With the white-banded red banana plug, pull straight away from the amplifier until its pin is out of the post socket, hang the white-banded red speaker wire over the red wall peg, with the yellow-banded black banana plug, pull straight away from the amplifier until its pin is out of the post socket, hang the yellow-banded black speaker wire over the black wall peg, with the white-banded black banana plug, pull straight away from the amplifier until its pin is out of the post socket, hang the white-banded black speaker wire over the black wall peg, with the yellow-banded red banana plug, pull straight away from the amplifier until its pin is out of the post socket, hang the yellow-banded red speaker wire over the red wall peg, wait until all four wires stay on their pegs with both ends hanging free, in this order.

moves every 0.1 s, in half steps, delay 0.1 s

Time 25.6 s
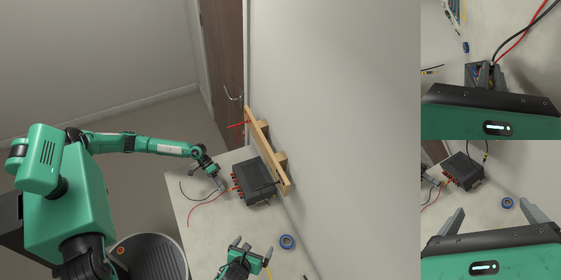C554 R510786340540557572591485461110e428793240 L479834418552551432474586544009e359809476

L528412457470462530500e531506476
L532408458468462532500e542504471
L534408460468460532500e549504464
L534408460468460532500e554506457
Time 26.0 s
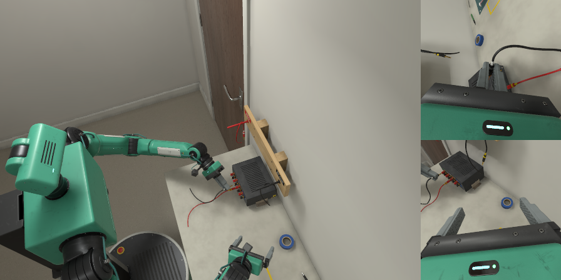C554 R510787340540557572591485461110e429793240 L485816408559550436445583514009e365811472

L534408460468460532500e559504449
L532410460467460534500e564500442
L532410460467460534500e569496436
L530410460468460532500e573490433
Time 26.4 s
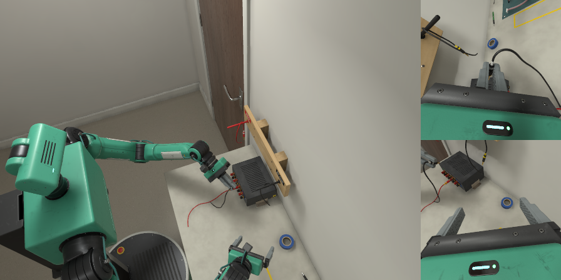C554 R510787340540557572591485461110e429793240 L493797400565550443428566477009e377811462

L532412460468460532500e576484429
L530412460470460532500e578474426
L529412462470460532500e578466426
L525422465472464529500e569464433
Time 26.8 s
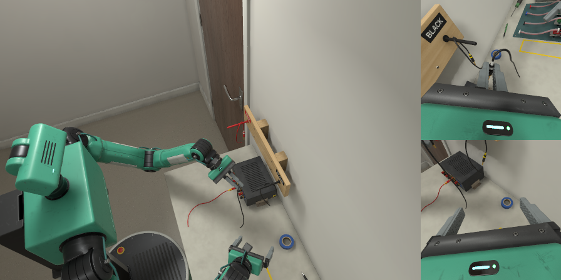C554 R510787340540557572591485461110e429793240 L500778391568554450428539443009e393808447

L520434472477470525500e558466443
L513454481484480516500
L505476491491490507500
L500490498496496501500
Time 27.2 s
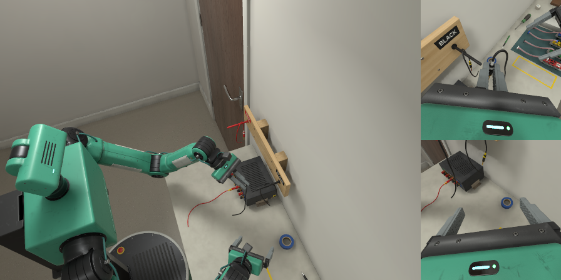C554 R510787340540557572591485461110e429793240 L505767386568557455436518425009e405801435

hold
L496496501500500500500
L496498501
L500498502
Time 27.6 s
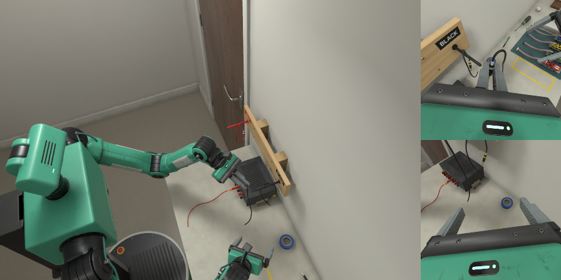C554 R510787340540557572591485461110e429793240 L505766385569557455437517424009e406801434

L521498509
L546496518
L571496530500502502500e536460503
L582498539e540454503
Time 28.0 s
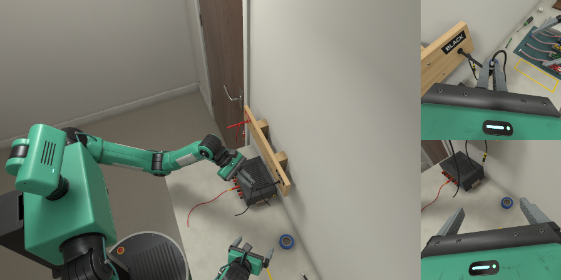C554 R510787340540557572591485461110e429793240 L512766388568557455436516425009e408798435

L559508556498500502500e522470515
L525520572496498501500
L498540574496498501500
L486556561496498501500
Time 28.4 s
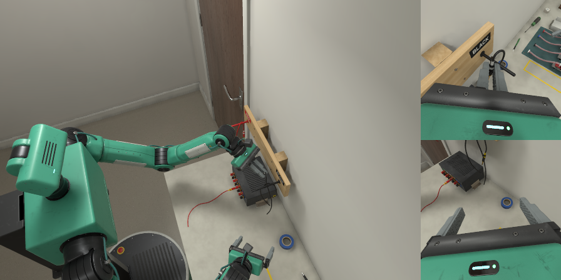C554 R510787340540557572591485461110e429793240 L523769400567558454436514424009e413792438

L487572537496498501500
L492584513496500503500e469534494
L496588499496500503500e472532484
L496586497e474530486
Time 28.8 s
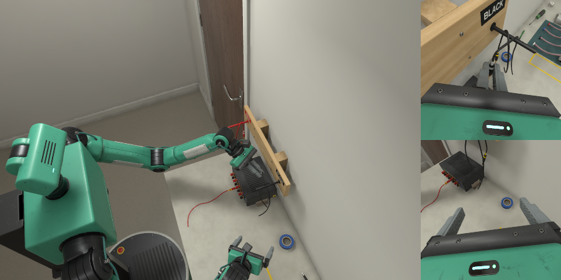C554 R510787340540557572591485461110e428793240 L521785407566558452436510424009e405800442

L496572499498498502500e479522491
L496554501498500502533e487514492
L496528501498500502500
hold
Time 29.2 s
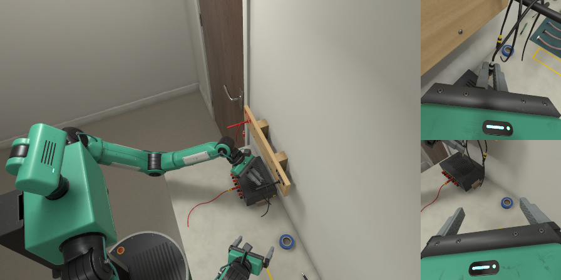C554 R510787340540557572591485461110e428793240 L521800406565558451436507423021e400805439

L498498500
L496498501
L477486509505506495500
L455474518510512489500
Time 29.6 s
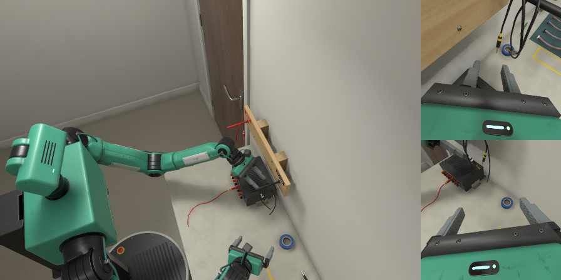C554 R510787340540557572591485461110e428793240 L521800406565558451436507424042e399806439

L436472528515520482500
L425480534521526477500
L424500540526532471500
L432520543529536467500e434518556
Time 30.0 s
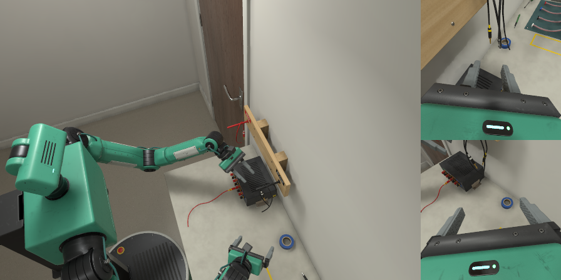C554 R510787340540557572591485461110e428793240 L507796412565555448427527437042e391809448

L438536544529538467500e433516552
L442540543529538467500
L442542543530538468500
L442542543531536466500
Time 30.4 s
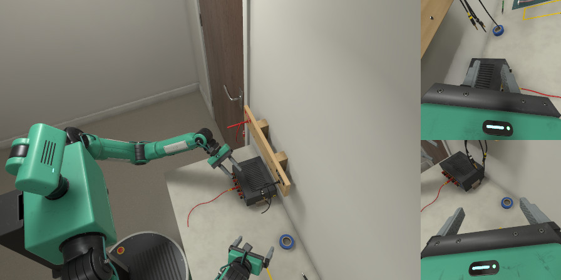C554 R510787340540557572591485461110e428793240 L494803421563552442424556467042e376813460

L440542542529536465500
L440544542529538467500e440500539
L446544541530538468500e449498532
L451544536530538468500
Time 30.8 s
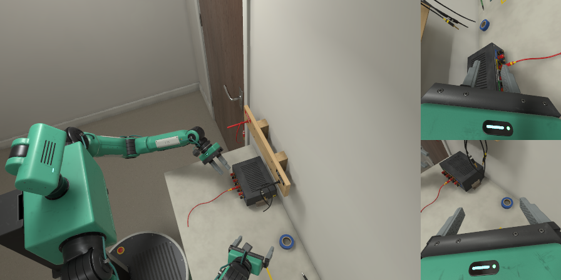C554 R510787340540557572591485461110e428793240 L482813430559550437436577502042e362813470

L460546529530538468500
L469548520531538466500
L496550497529536467500
L523552477526532471500
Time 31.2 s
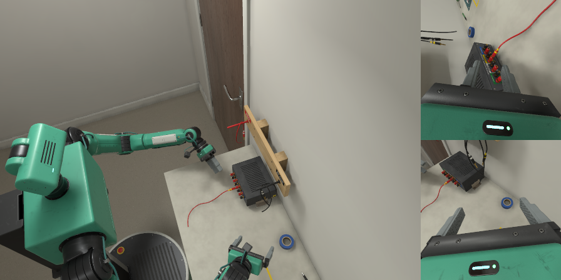C554 R510787340540557572591485461110e429793240 L475824435553551433462586535042e353812475

L537542467521526477500
L534530468516518484500
L521514481509510491500
hold
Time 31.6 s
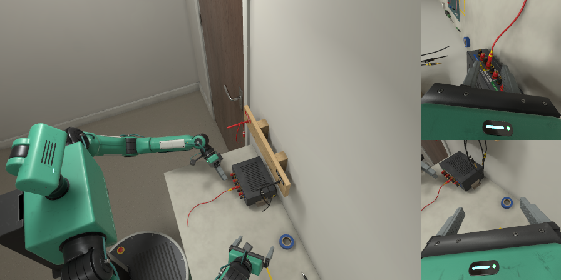C554 R510787340540557572591485461110e429793240 L482832429549553431482584551042e361812472

L498498502
hold
hold
hold
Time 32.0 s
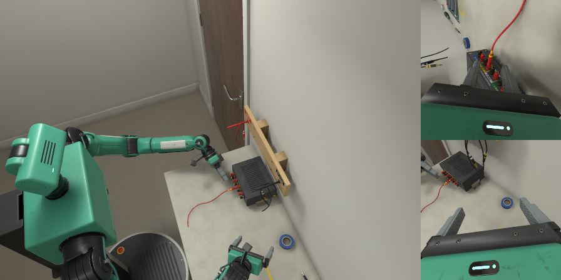C554 R510787340540557572591485461110e428793240 L482832429549553431483584552042e362812471

L508508487500500500482
L515516476e520510472
L520520468e523510467
L520522468500498498500e522508473
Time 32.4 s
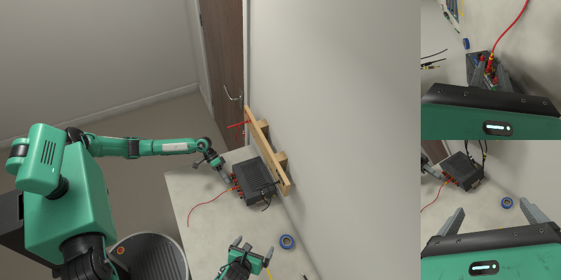C554 R510787340540557572591485461110e428793240 L485835425549553431483584552024e364813469

L520520470
L515518476
L510510485500500500500
L503504494500500500476
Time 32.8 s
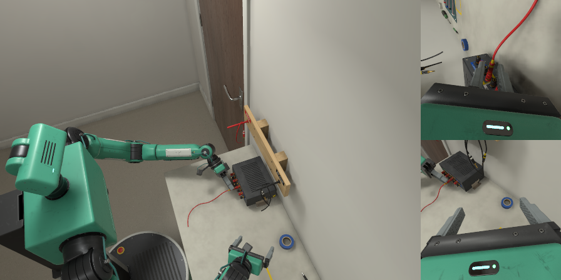C554 R510787340540557572591485461110e428793240 L489839419550553431483584552024e368814464

hold
L498498500
L498498500
L494498499
L481498493
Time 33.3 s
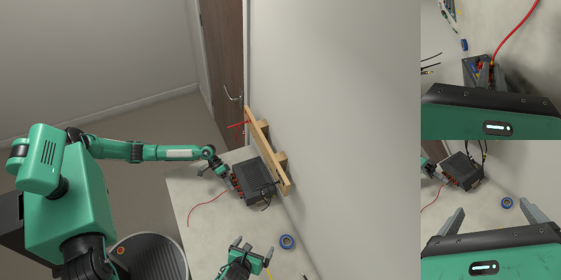C554 R510787340540557572591485461110e428793240 L490839419550553431483584552009e369814463

L465498489
L448496485
L443490486496500503500
L455470504489488509500
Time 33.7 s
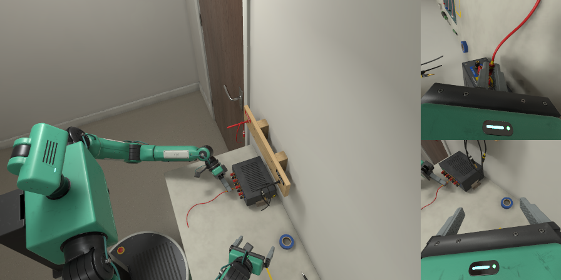C554 R510787340540557572591486461110e428793240 L485839417551553432483584552009e364816464

L471448524480474514500e459506507
L485432540473464519500e465504505
L496422548471460520500e477502507
L501416553471458522500e487498508
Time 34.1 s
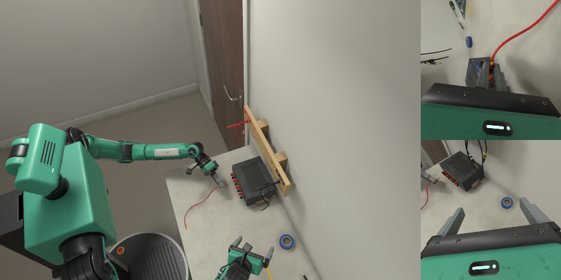C554 R510787340540557572591485461110e428793240 L478830421557549434467587536009e354817466

L501416553469458522500e493498507
L503416553469456522500e497498504
L503418555469456522500e504500501
L501418555469458522500e512498500
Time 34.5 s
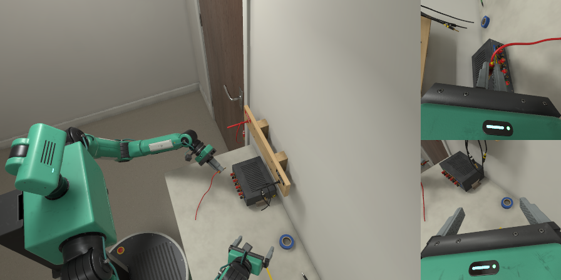C554 R510787340540557572591485461110e428793240 L478812432569546444446584503009e352816468

L501418555469458522500e520496501
L501418555471456522500e528494500
L501418555471456522500
L499418554469458522500
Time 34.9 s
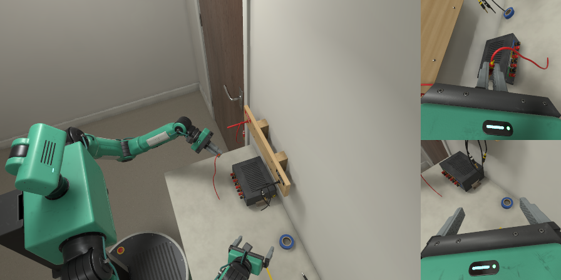C554 R510787340540557572591485461110e429793240 L479795444577547457438571466009e356816468

L499420554469458522500
L499422554469456522500e558478504
L497422552471458522500e564474502
L496432544475464519500
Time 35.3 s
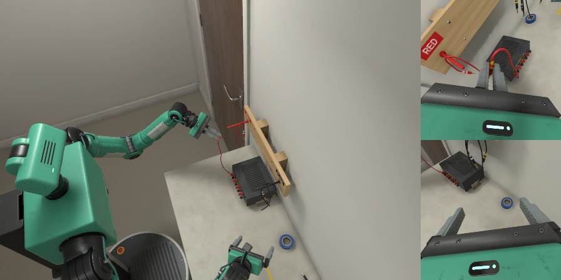C554 R510787340540557572591485461110e429793240 L479778456581551471444549433009e365812469

L497446536480472515500
L497466524487482510500
L496480514493490505500
L497492506498494502500
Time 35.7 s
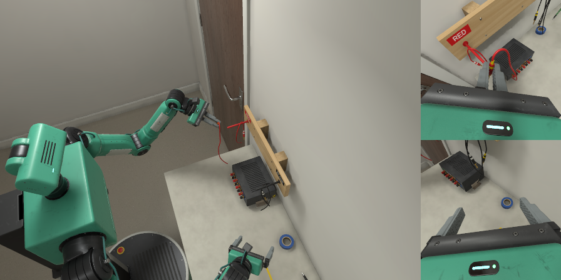C554 R510787340540557572591485461110e428793240 L479766464580557479456532416009e375806471

hold
hold
hold
hold
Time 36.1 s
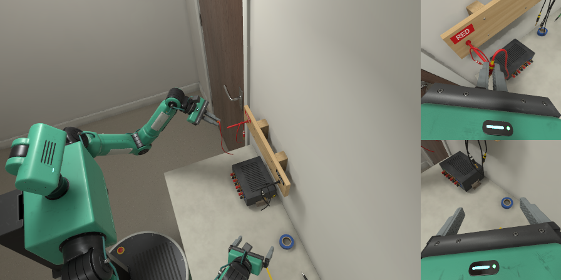C554 R510787340540557572591485461110e428793240 L479766464580557481458531415009e376806472

hold
L496498501
hold
hold
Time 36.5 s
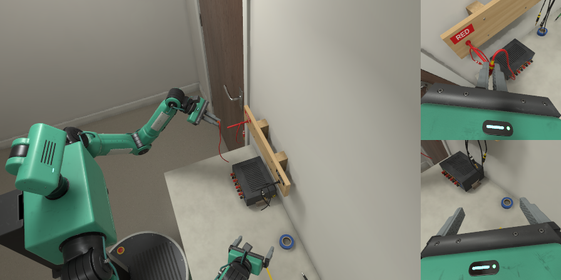C554 R510787340540557572591485461110e428793240 L479766464580557481458531415009e376806472

hold
L523498509
L550496519e539482497
L577496526e555470495
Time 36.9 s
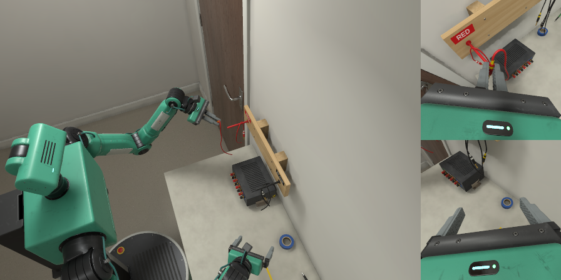C554 R510787340540557572591485461110e428793240 L481766465580557481458531415009e377805472

L586498536498500500500e555464499
L559508556496500499500e531472508
L523524572494498499500e502488514
L495542572494496501500e480506513
